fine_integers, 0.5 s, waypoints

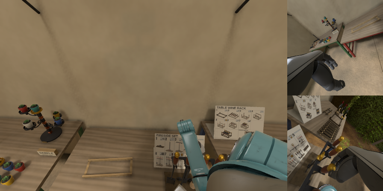R 194 -503 1074, 16 10 -98, -83 -53 -19, 15, tips 15 31 123, 23 64 126, 4 58 124. L 95 419 983, 0 0 -100, -100 0 0, 49, tips 15 -15 124, 21 -79 126, 4 -79 125. Base. Head -41 33. Camera 79 -59 1705, 64 -55 -54, -65 -76 0
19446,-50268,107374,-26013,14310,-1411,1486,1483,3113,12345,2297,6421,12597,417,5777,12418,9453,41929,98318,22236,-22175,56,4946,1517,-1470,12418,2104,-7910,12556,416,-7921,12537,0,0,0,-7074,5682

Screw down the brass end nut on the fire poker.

19461,-50234,107383,-26017,14297,-1386,2085,1473,2759,12389,2301,6776,12594,381,6043,12404,9488,41961,98294,22232,-22173,57,4942,1529,-1417,12418,2101,-7919,12554,420,-7927,12533,-15,6,-1,-7063,5682
